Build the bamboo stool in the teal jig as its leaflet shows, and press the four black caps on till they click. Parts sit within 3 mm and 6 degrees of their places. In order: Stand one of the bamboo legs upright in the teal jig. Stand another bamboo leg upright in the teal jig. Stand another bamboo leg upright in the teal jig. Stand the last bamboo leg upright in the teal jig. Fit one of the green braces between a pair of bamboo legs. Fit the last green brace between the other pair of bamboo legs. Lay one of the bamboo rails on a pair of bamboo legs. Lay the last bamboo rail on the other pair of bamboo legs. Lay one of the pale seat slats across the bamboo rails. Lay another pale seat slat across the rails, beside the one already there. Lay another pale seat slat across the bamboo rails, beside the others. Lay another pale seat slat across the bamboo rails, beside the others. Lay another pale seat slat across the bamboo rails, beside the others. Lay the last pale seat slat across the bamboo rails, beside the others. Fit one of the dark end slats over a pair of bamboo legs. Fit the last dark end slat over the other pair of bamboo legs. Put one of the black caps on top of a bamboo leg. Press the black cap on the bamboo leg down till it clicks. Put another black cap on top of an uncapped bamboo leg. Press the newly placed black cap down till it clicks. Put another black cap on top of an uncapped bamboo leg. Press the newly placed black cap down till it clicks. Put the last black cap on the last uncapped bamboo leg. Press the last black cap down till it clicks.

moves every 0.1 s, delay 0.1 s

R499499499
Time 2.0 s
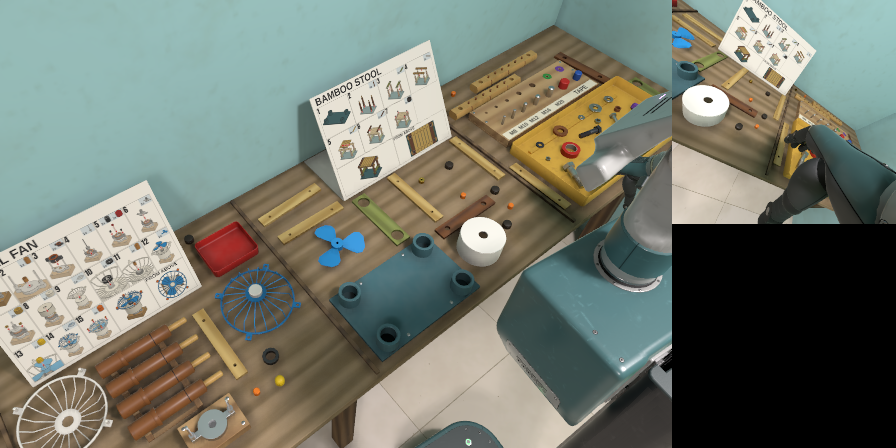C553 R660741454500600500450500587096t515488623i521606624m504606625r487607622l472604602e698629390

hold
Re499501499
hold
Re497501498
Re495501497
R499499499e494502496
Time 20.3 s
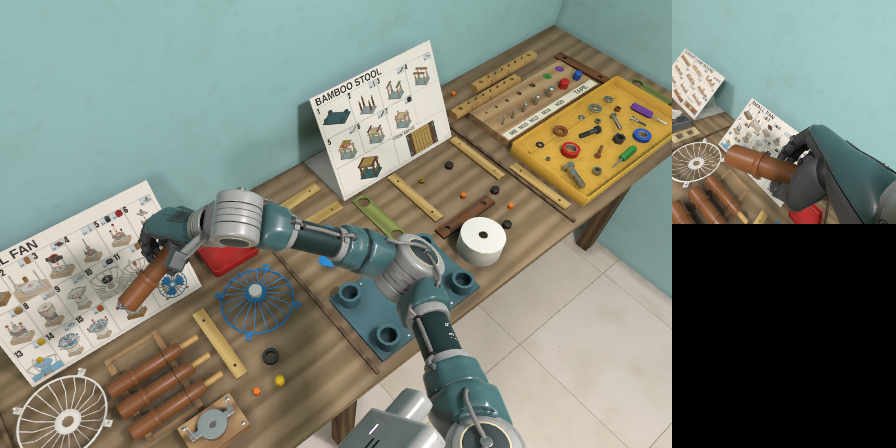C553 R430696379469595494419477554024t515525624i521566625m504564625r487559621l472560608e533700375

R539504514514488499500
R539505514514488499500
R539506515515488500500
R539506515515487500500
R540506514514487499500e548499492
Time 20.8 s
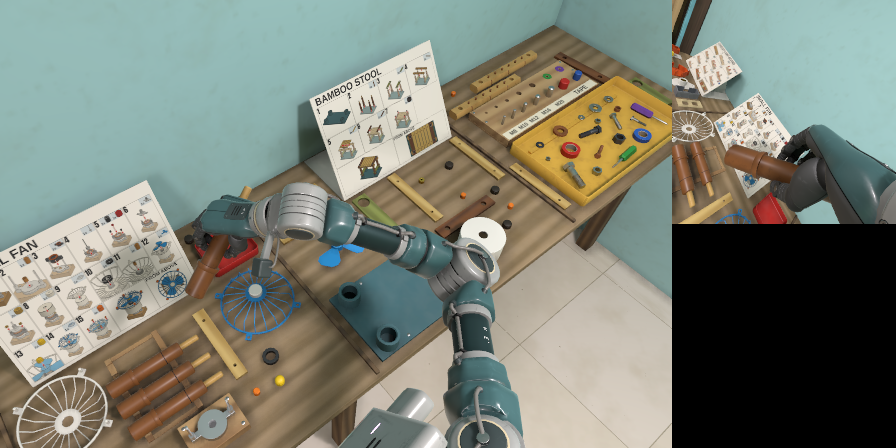C553 R452699388469594514410466526024t515525624i521566625m504564625r487558621l472560608e557703376

R539505514514488499500
R539506514515488499500
R538508514515488500500
R537511514515488500500
R535516513515488499500
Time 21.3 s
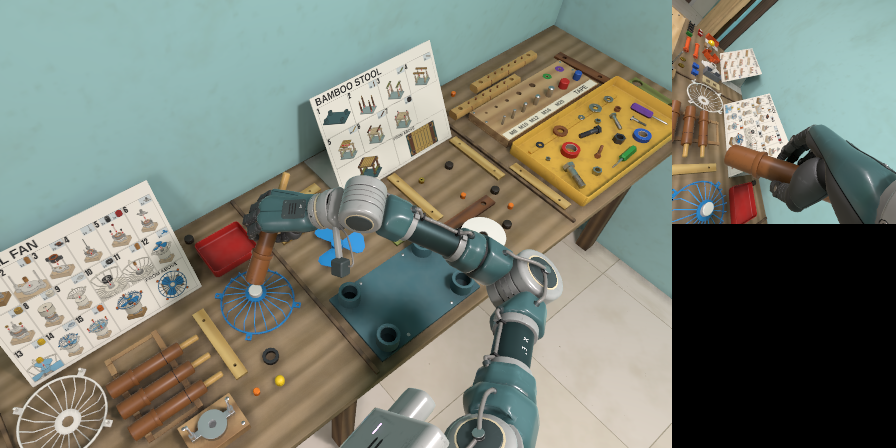C553 R473703397464588531407464495024t515525624i521566625m504564625r487558621l472560608e582703369

R532521511515488499500
R529527510515488499500
R527531510515488499500
R526533509515488499500
R527534509515488499500t501531488i500479492m500491497r501499500
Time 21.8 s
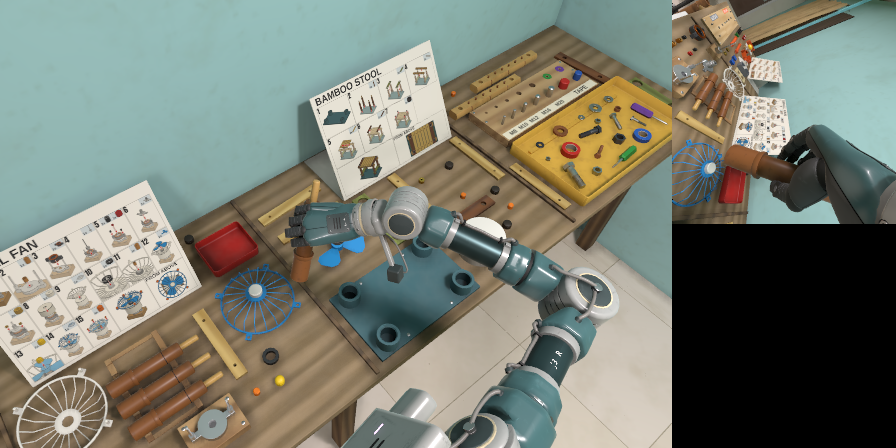C553 R489716405457578546411471465024t515525624i521566625m504564625r487558621l472560608e601700359

R527534510515488499500
R527534510515487499500
R526533509515487499500
R526533509515488500500e507494494
R524534508514489500500
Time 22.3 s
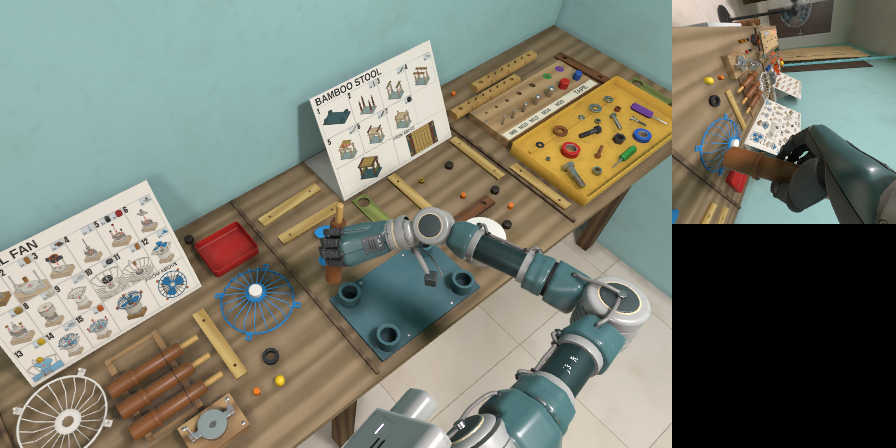C553 R503734411446564554422485440024t514525624i523565625m504564625r488559622l472560609e609696351

R522534508513490499500
R516535505510492499500
R510534503506494500500e497525497
R505530500503497500500t505531489i497480493e496530496
R502526499e496526496
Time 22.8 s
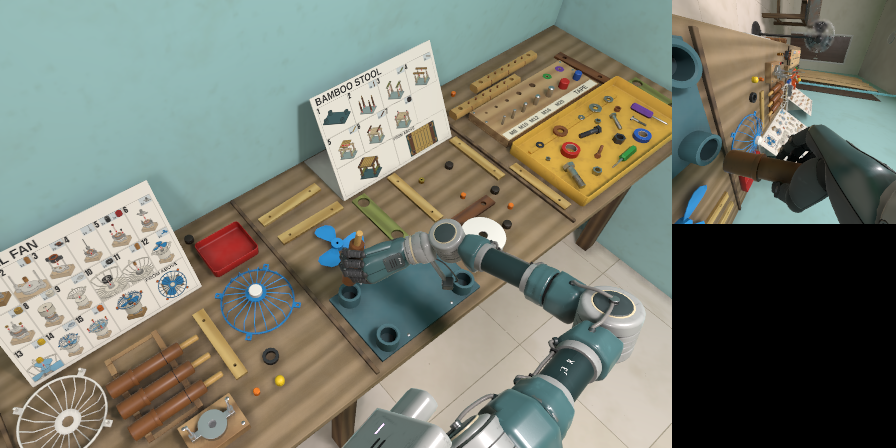C553 R512753414438555556432496427024t513526624i523565625m504564625r488559622l472560608e610701350

R500517498501500499500e496521497
R500509499
hold
Rt506531488
R500499498
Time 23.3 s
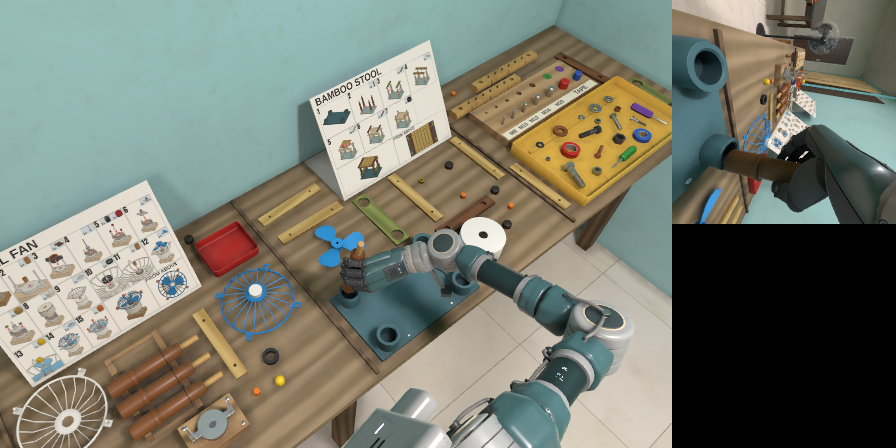C553 R512760415438555556432498427024t513526624i521566625m504564625r488559622l472560608e609710348

hold
hold
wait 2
R500498499
hold
hold
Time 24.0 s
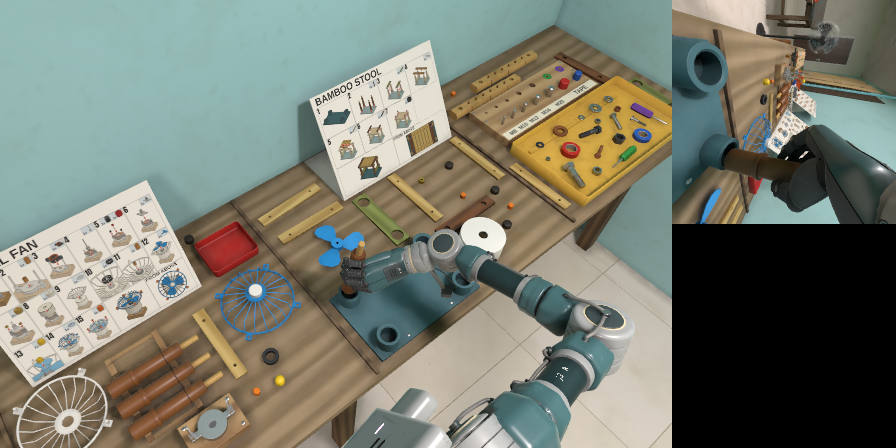C553 R512760414438555556432498427024t514526624i521566626m504564625r488558621l472560608e609709348

Rt506530489i499478492r499500500
hold
R499499498
R497500498499500498500r500498499
R496500497497500496500
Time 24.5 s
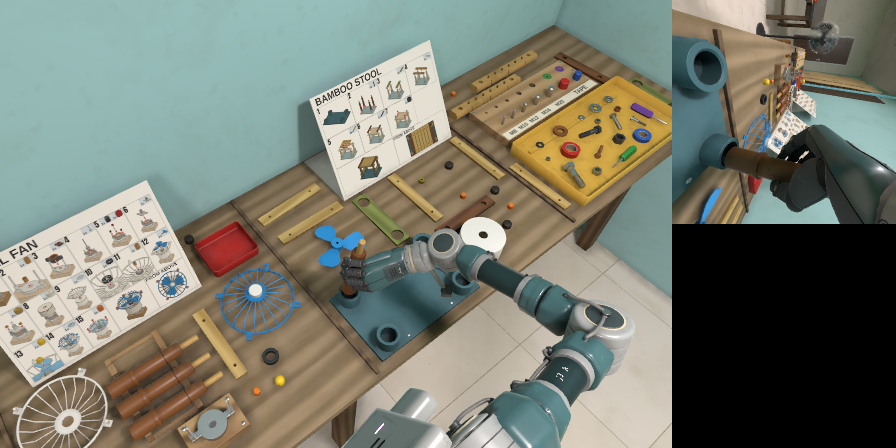C553 R512759415438555556432498427024t515526624i521566626m504564625r487558621l472560608e609709348

R495500497496500495500
R496502497497500495500
R497503497498500497500
R499504498
R500506498
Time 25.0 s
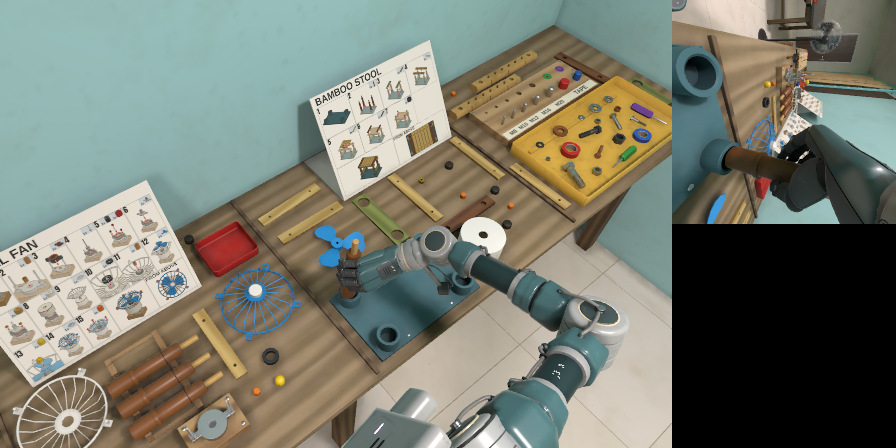C553 R511761414442562553431499427024t516526624i521566625m504563625r487557621l472560608e607709350

R500508498
R500499499
hold
R499499499
hold
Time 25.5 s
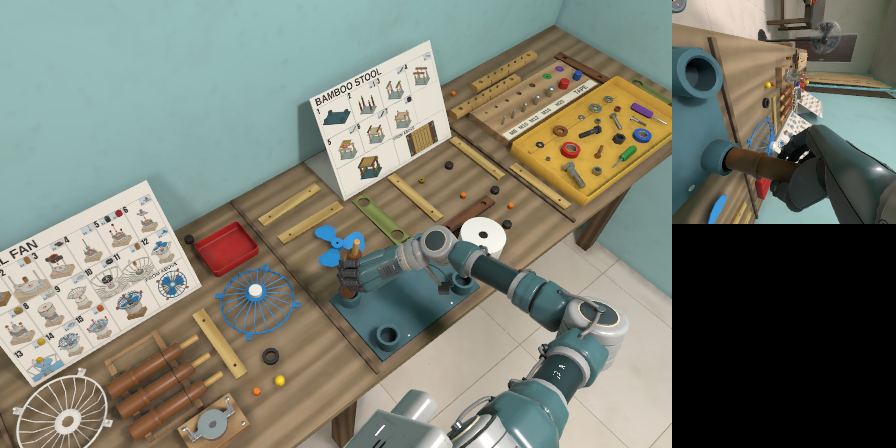C553 R511761414442562553431499427024t515526624i521566625m504563625r487557621l472560608e607710350

hold
hold
R500497498
R500494498
R499492499
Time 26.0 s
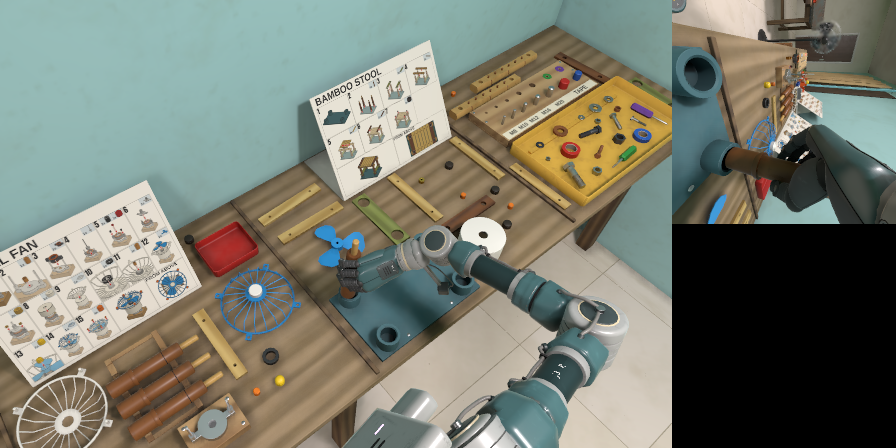C553 R511761414443562553431499427024t515526624i521566625m504563625r487557621l472560608e607709350

R499492499
hold
hold
R500499498
hold
hold
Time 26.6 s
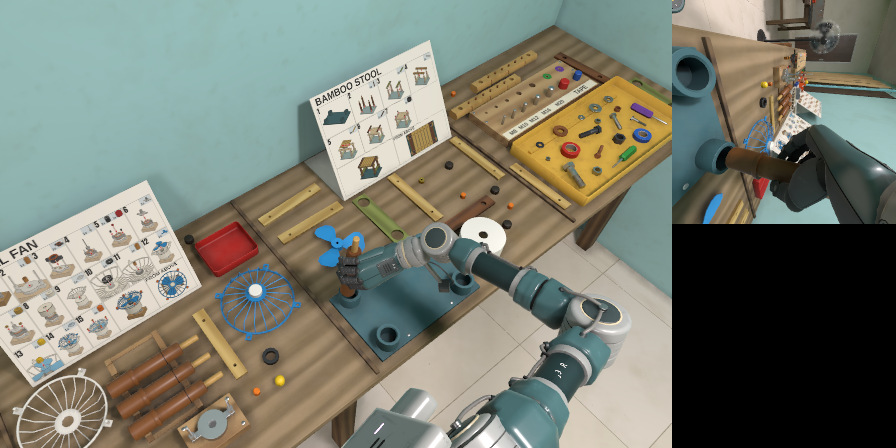C553 R511758414442562553431499427024t516526624i521566625m504563625r487557621l472560608e607708350

R501501499501500501500
R503503499502500502500t503530489
R503504498502500502500
R503504498502500502500
R502505499e500510496
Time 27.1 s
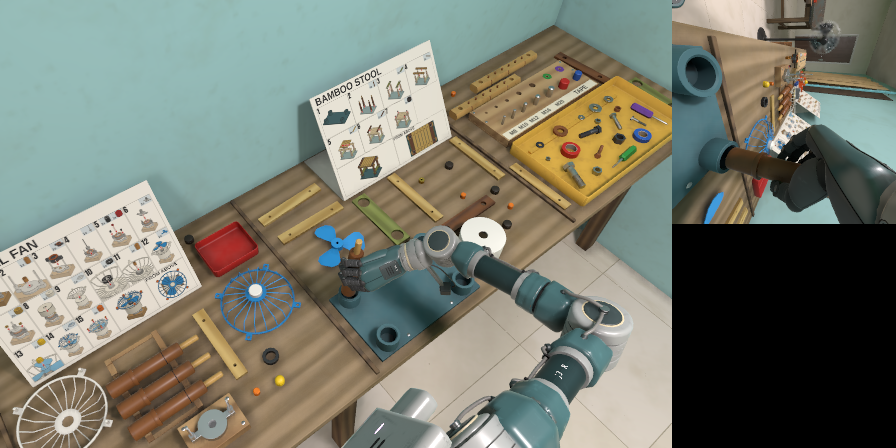C553 R512760414441559555432498427024t515526624i521566625m504563625r487557621l472560608e608709349

R500505499e498512497
R500505498
R500504498
R500505498
R499505499
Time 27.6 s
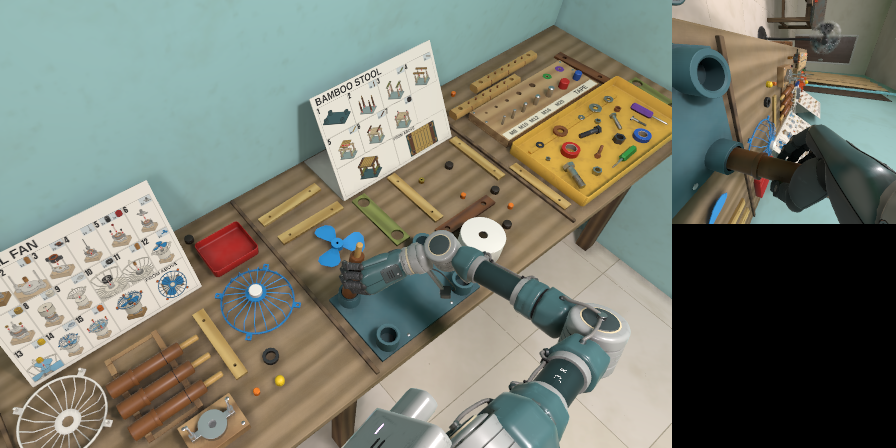C553 R512763414440559555432498427024t515526624i521566625m504563625r487557621l472560608e608712348

R499504499
R500504499
R500505498
R500505498
R499505498
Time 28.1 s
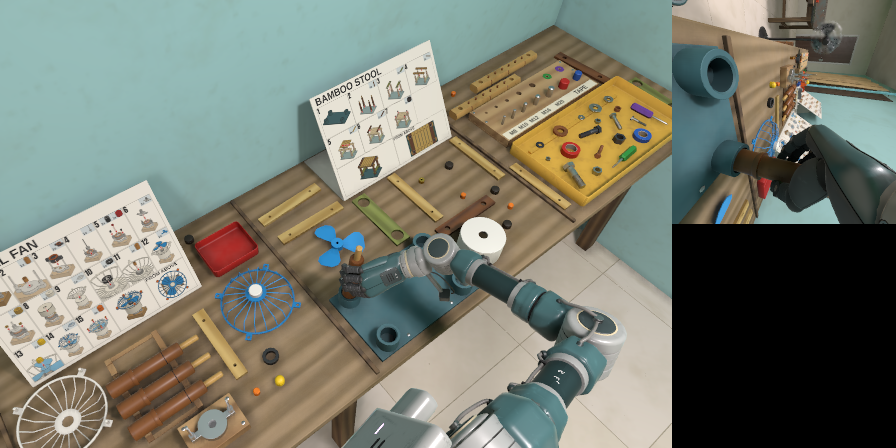C553 R512766414440559555432498427024t515526624i521566625m504563625r487557621l472560608e607714348

R499504499
R500504499m500490495r501500500
R500505498
R500506498
R500507498
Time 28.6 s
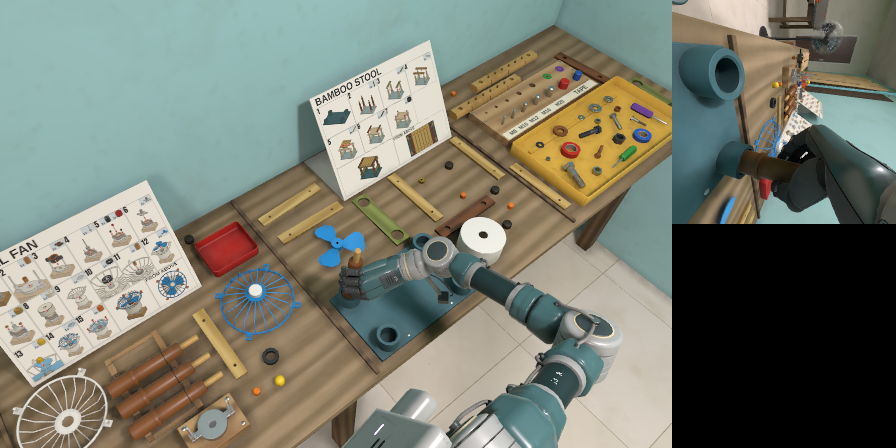C553 R512768414440559555431498427024t514526624i521566625m503563625r488558621l472560608e606717347

R500507498t506530489r500498499
R501507498
R501507498
R500499498
hold
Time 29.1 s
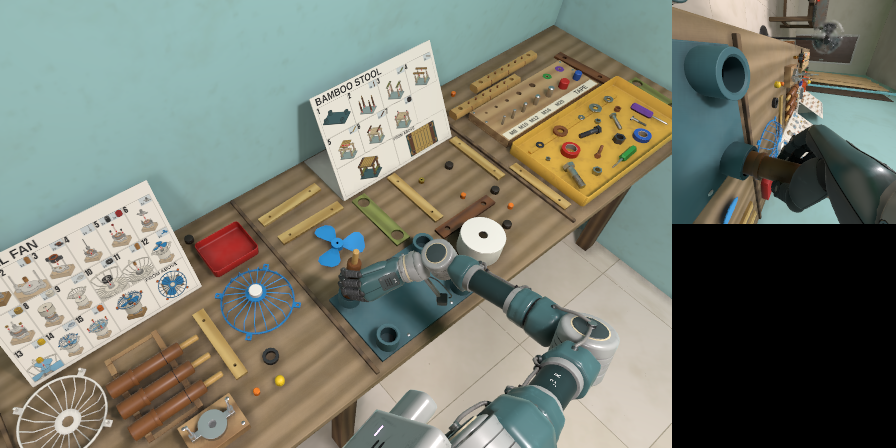C553 R511770414440558555431498427024t513526624i520566625m503564625r488558621l472560608e606718347

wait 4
R501500498t504520494i500485495m501494497r500499500
Rt501505499i500496499m500498499
Rt500499500i500501500m500501500r500501500l500501500
Rt500499500i500501500m500501500r500502500l500502500
R501500498t500499500i500502500m500502500r500503500l500503500
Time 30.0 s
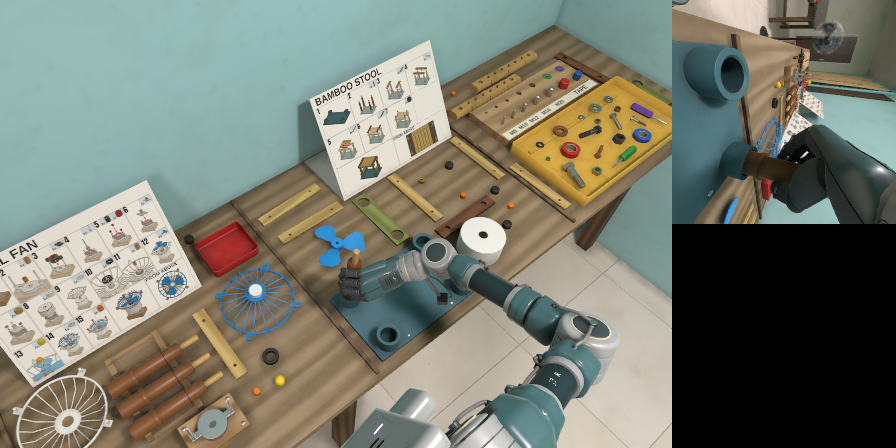C553 R512770414441559555431498427027t514524624i521568626m503565626r488559622l472560608e606718347

R501499498t500498500i500502500m500502500r500503500l500503500
Rt501495500i500506500m500508500r500508500l500510500
Rt501491500i500510500m501512499r500514499l500516501
Rt501494500i500507499m501509499r500511500l500514501
Ri500503500r500510500
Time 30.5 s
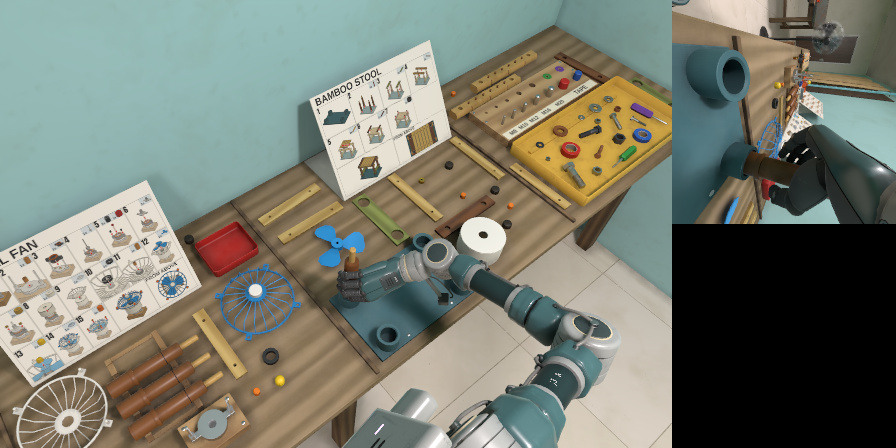C553 R512770414440559555431498427043t515517624i521576626m503575625r487571621l472574609e606718347

Rl500503500
hold
hold
hold
hold
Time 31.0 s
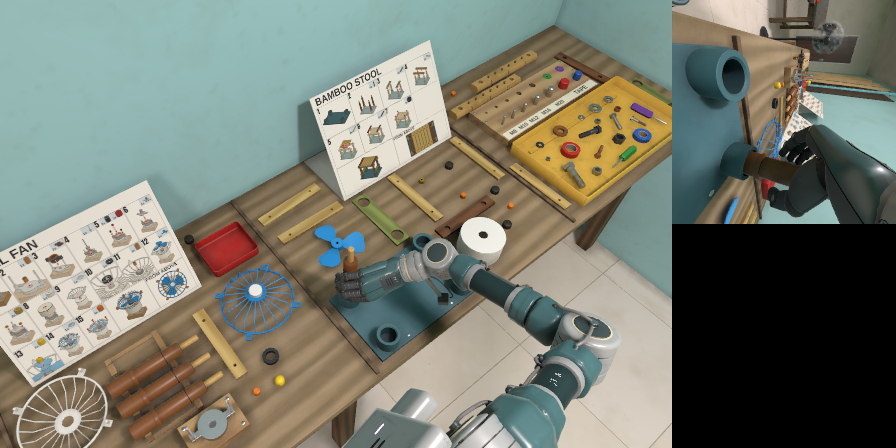C553 R512770414440559555432498427046t515516624i521577626m504577625r487578621l472579609e606718347

R502497496t500504501i500496500m500497501r500497500l500498500
R506494493t500504500i500497499m501500500r500496500l500496500
R510488488500501500500t501514498i500492498m501497499
R512483484499502500500t500502500i500498500m500499500e516483490
R507479481497503500500t501509499i500495500m500496500e515485489
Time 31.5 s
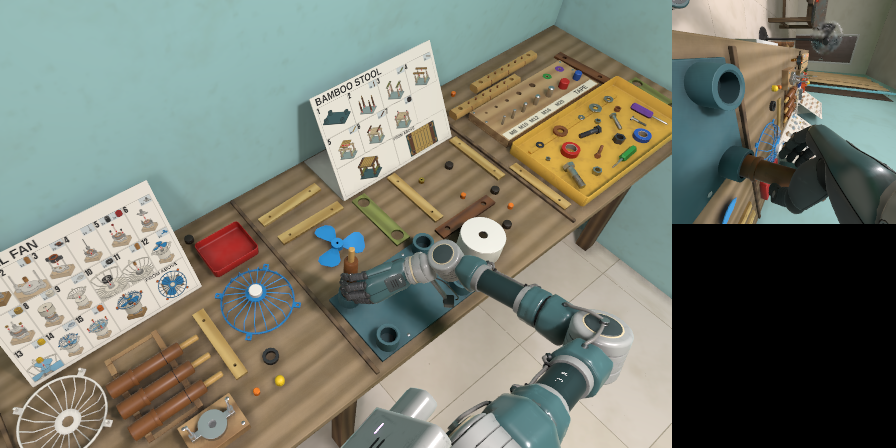C553 R515766411441559555431498428034t515524623i521571624m504575625r487574622l472576609e609713346

R498478480494505500500t500495501i500503501m500498501e512489490
R484478483491508500500m500499500e504490499
R472480485488510500500
R464481487487511501500
R461482487486511501500
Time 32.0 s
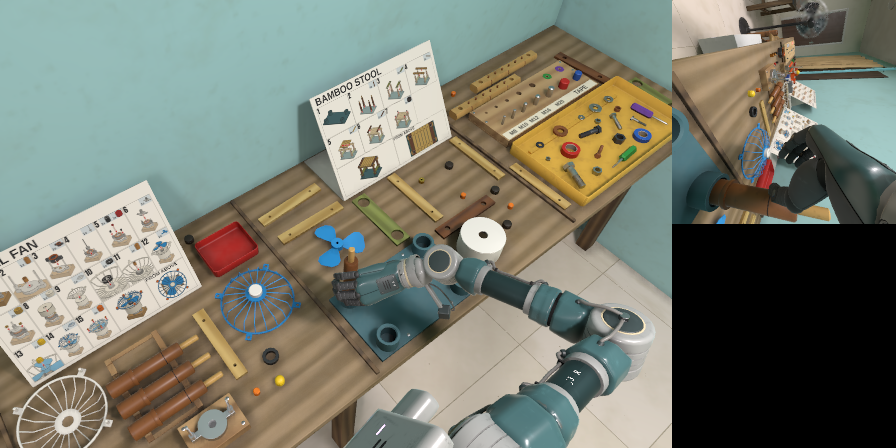C553 R508756402449568553422488439037t515521624i521573625m504573625r487574622l472576609e614705344

R460482487486512501500
R459482487486512501500
R459483486486512501500
R460484486485512501500
R460486487485512501500
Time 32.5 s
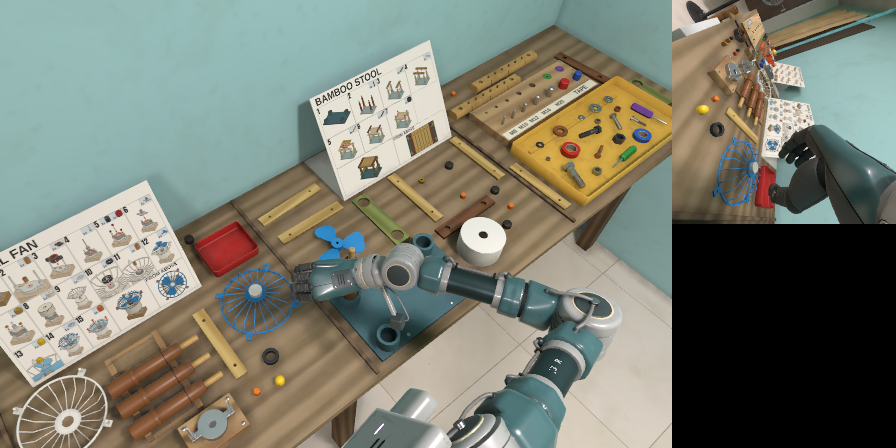C553 R488748395459580544411474463038t515521624i521573625m504573625r487574622l472576609e604708353

R460489487486512501500
R459492487486513500500
R459494487486513500500
R459495487486513501500
R459496487486513501500
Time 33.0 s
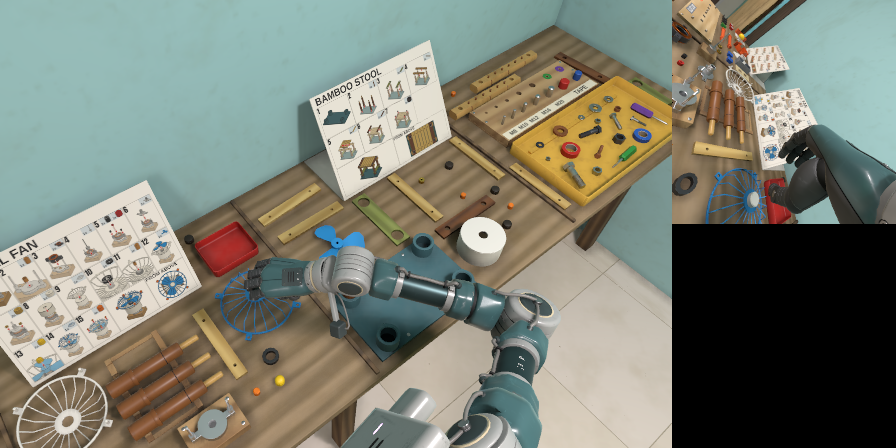C553 R464744388467590528406467495038t515521624i521573625m504573625r487574622l472576609e581725362

R459496487486512501500
R459497487486512501500
R460497487486512501500
R460497487486512500500
R459497487486512500500
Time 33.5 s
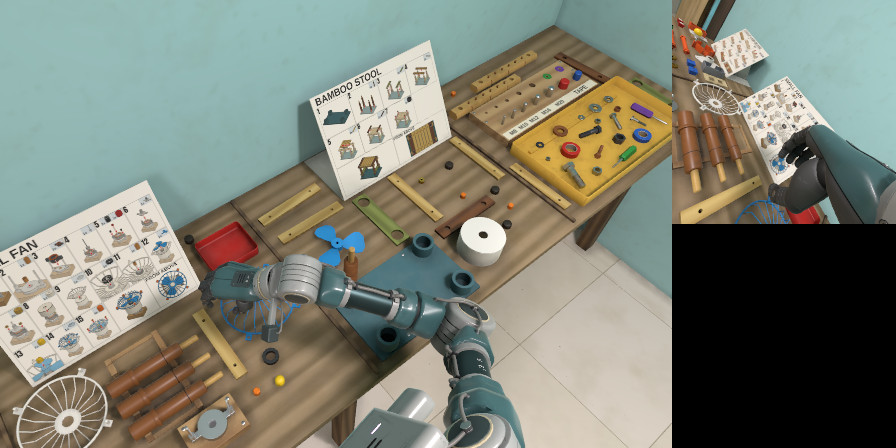C553 R444743382470595512408468523038t515521624i521573625m504573625r487574622l472576609e560733363

R459497487486512501500
R460497487487513501500
R460497487487513500500
R460498487486512500500
R460497488487512501500
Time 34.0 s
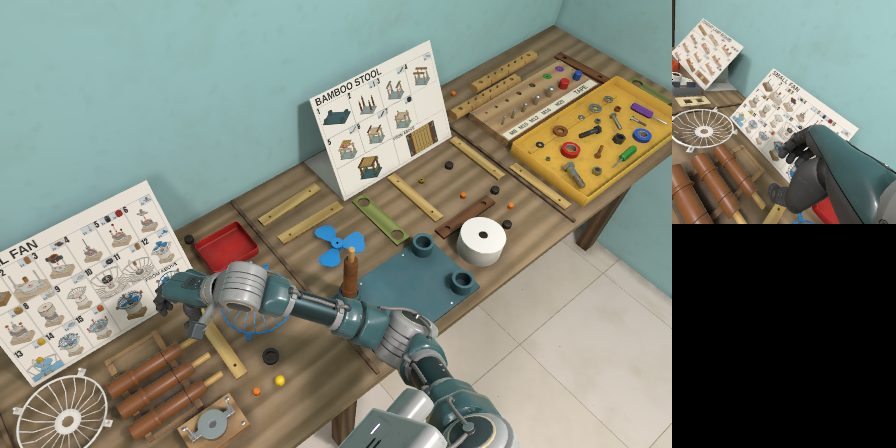C553 R422742376471595493417478551038t515521624i521573625m504573625r487574622l472576609e534736360

R465498489489511501500e465494492
R471498490490509501500e473491496
R480498493493506500500
R488499494496504500500
R494499496
